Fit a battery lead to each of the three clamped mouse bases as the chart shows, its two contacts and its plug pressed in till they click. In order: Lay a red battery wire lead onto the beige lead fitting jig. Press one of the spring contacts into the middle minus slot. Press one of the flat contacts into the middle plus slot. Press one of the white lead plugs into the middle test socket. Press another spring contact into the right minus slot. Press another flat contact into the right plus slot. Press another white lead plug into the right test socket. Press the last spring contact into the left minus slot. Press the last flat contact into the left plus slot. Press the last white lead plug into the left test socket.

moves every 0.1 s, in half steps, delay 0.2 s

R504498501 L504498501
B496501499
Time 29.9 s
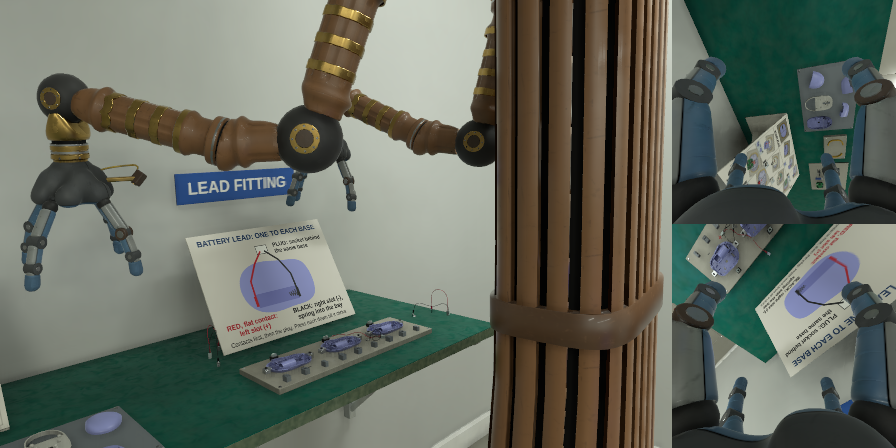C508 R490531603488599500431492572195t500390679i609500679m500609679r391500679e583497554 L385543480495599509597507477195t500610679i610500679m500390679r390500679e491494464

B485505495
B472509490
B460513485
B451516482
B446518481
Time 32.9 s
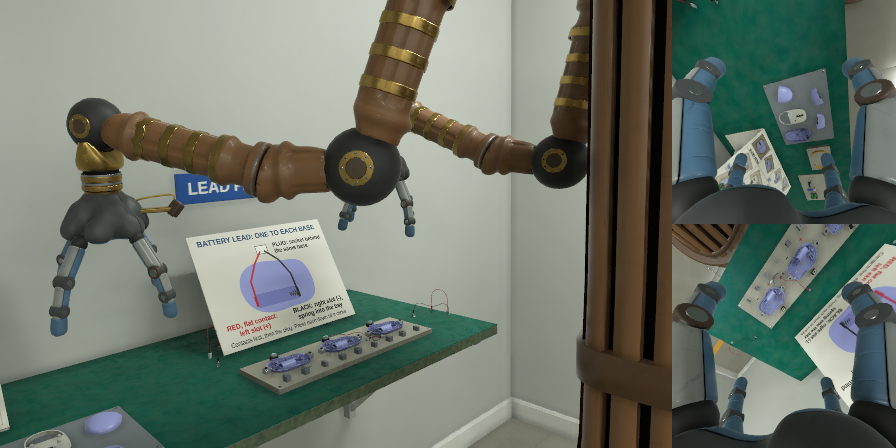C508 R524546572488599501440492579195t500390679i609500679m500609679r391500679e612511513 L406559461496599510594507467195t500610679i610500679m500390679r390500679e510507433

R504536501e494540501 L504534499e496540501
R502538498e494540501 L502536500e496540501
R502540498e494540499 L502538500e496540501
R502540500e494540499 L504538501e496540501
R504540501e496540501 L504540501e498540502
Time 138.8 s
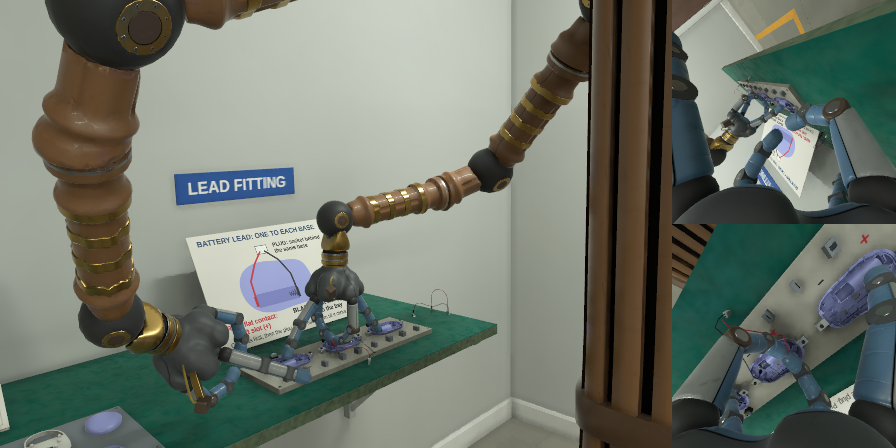C508 R495607535496600497434499576000t500492662i630500669m500509663r364500666e594514572 L454589469543555572472584453012t500516663i646499658m500484663r354500658e457467365

Ri496500503
R502504498498500500500i496500502
hold
hold
R504502501
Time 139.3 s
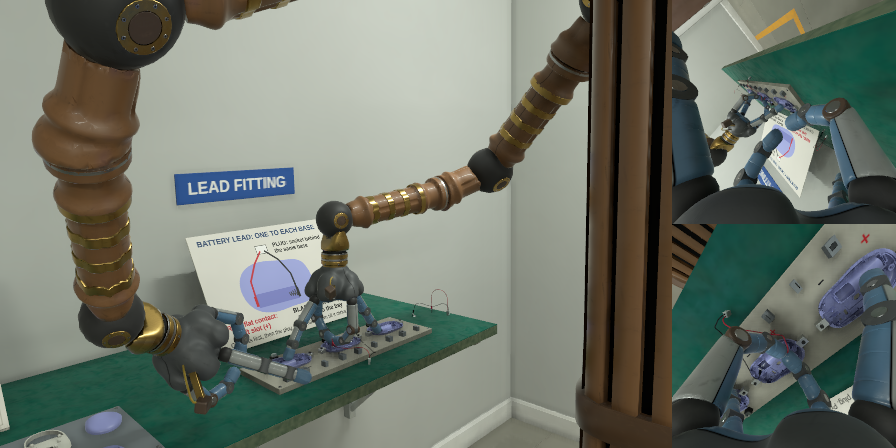C508 R495607535496600497435500576000t500492662i626500672m500509663r365500667e594514572 L454589469543555572472583453012t500516663i646499658m500484663r354500658e457467365

R504500501r501500501
R504498499
R504494499
Rt500502498m500496497
Rt500502499i502500499r499500499
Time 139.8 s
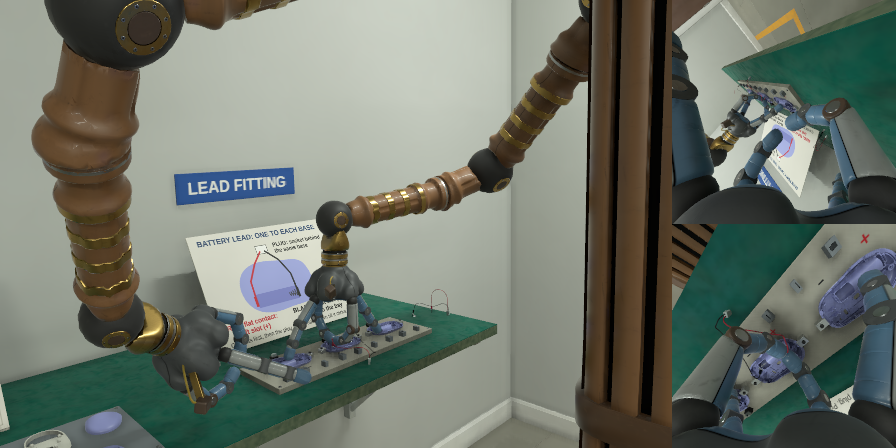C508 R495606535496600496435500576000t500492663i625500672m500509663r366500668e594514572 L454590469543555572472584453012t500516663i646499658m500484663r354500658e457467365

Ri504500498r498500498
Ri505500498r497500498
R502498500i504500498m500496497r500500499
Rr502500501
Rt500501499i502500498m500497498r501500500
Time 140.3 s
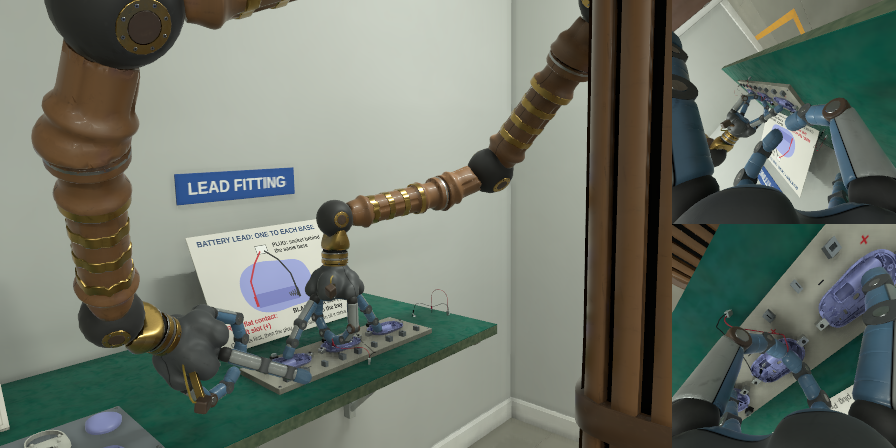C508 R495606535496600496434500576000t500492663i630500670m500509663r364500666e594514572 L454589469543555572472583453012t500516663i646499658m500484663r354500658e457466365

Rt500497499i508500494m500501498r495500496
Rt500493500i514500490m500505500r489500492
Rt500492500i514500490m500507500r489500492
Rr493500494
hold
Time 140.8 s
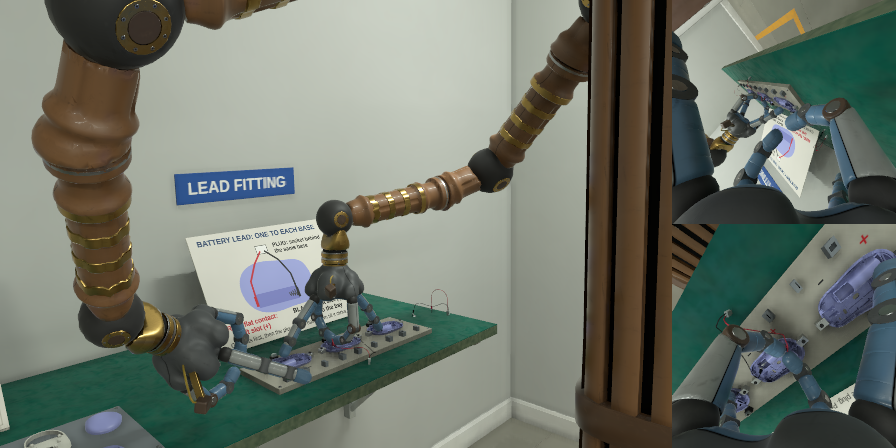C508 R495606535496600496434500576007t500486663i643500660m500513663r357500660e594514572 L454589469543555572472583453012t500516663i646499658m500484663r354500658e457467365

hold
Ri502500498
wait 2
R502486498t500499500m500502500e493492507
R504470499502498500500e494488513
R513450494504488503500t500499500i503500497e503484521
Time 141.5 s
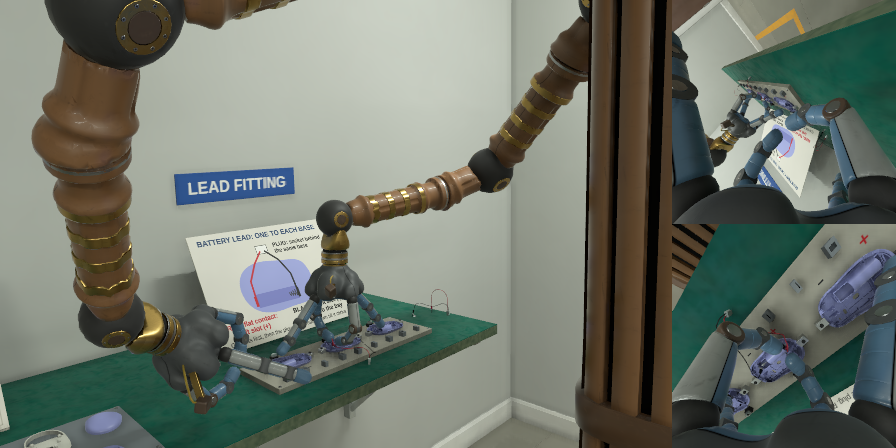C508 R495606535496600496434500576013t500484663i644500660m500516663r354500657e594513573 L454589469543555572472584453012t500516663i646499658m500484663r354500658e457467365

R524442485505476505500e512482526
R533456479509466507500e516482527
R542478474513456508500e516482527
R551492467517444509500e514480528
R558500462519434509500e509474532
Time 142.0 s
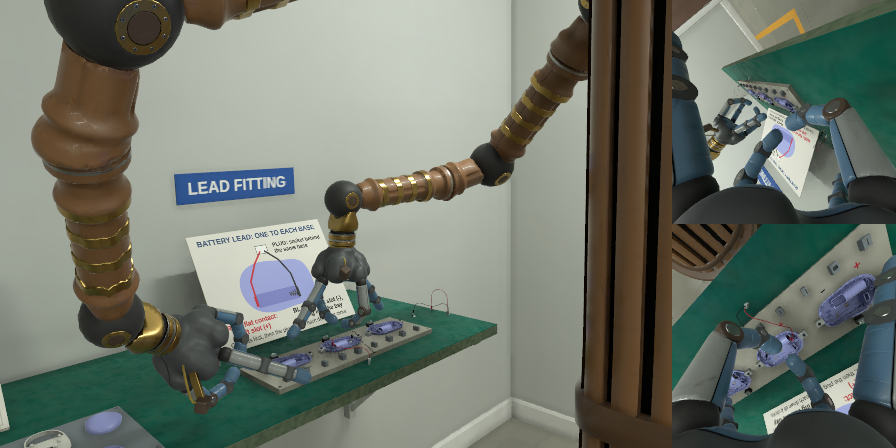C508 R500594532491600501420492560016t500483663i644500660m500518663r354500657e599509580 L454589469543555572472584453012t500516663i646499658m500484663r354500658e457467365

R556514462521436507500e500474524
R549524469519446507500e492480515
R531526478512468504500
R513522492504490501500
hold
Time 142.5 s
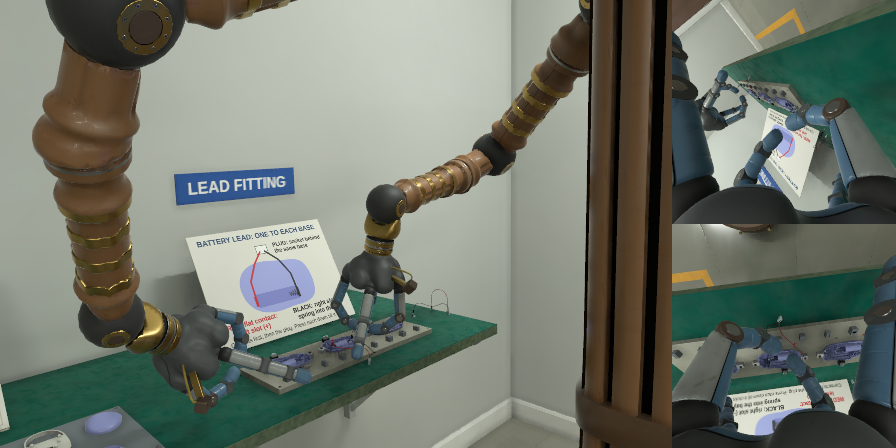C508 R513597523480597511403479506016t500483663i644500660m500518663r354500657e600504586 L454589469543555572472584453012t500516663i646499658m500484663r354500658e457467365

R504502501
R504500501
hold
R502500500
R502508500
R502520500
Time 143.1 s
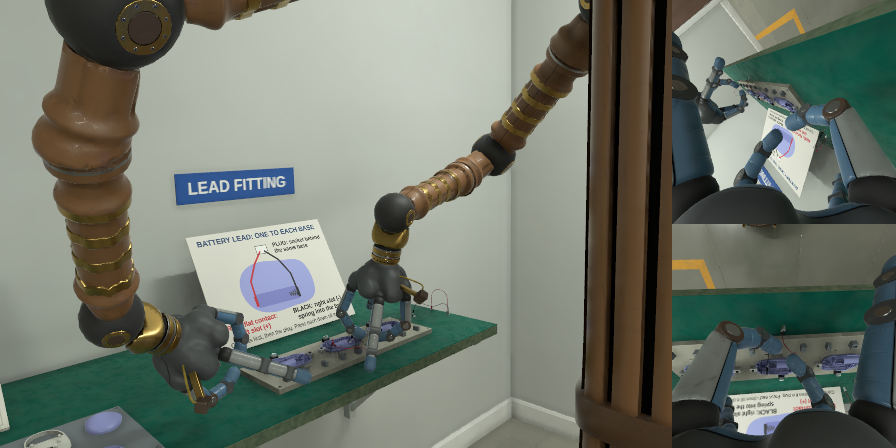C508 R514600522479597512402479505016t500483663i644500660m500518663r354500657e600505585 L454589469543555572472583453012t500516663i646499658m500484663r354500658e457467365

R502536500
R500544498
R502540500
R502530500e493504491
R502518500e493500495
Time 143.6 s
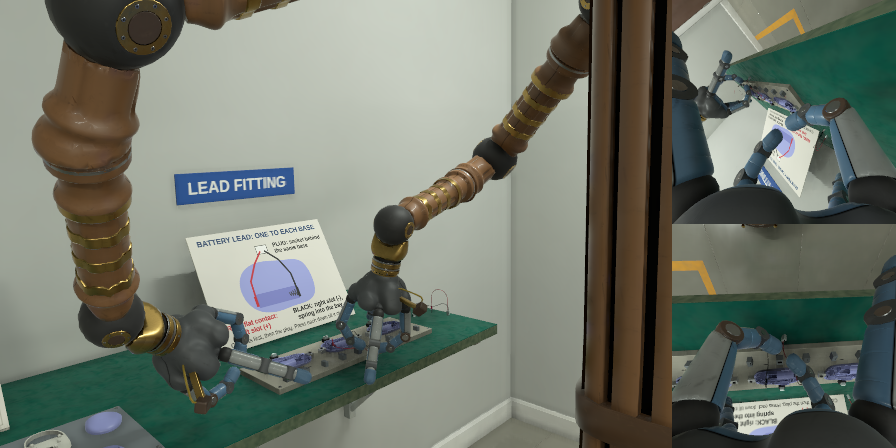C508 R513608523480597512402479505016t500483663i644500660m500518663r354500657e600508582 L454589469543555572472583453012t500516663i646499658m500484663r354500658e457467365

R502508500e496502497
Re498502498
hold
hold
hold
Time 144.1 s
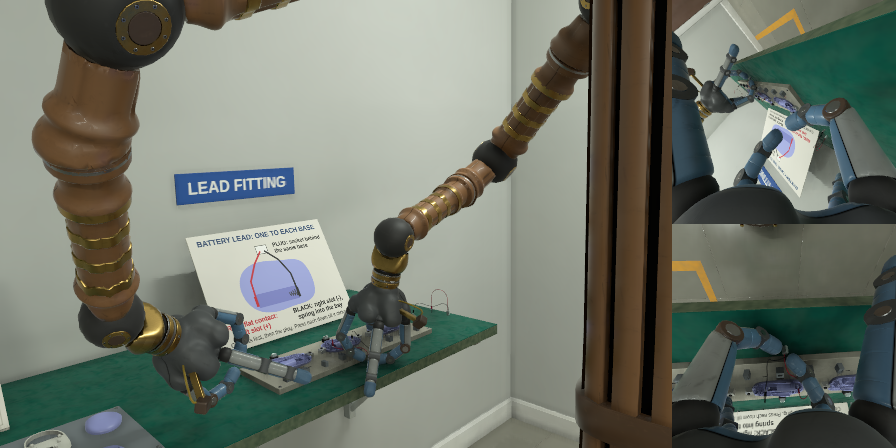C508 R513612523480597512402479505016t500483663i644500660m500518663r354500657e600508581 L454589469543555572472583453012t500516663i646499658m500484663r354500658e457467365

Rt500504500i502500498m500495500
Rt500505500
Rt500505500m500495500
Rt500505500i503500497m500495500
Rt500505500m500495500
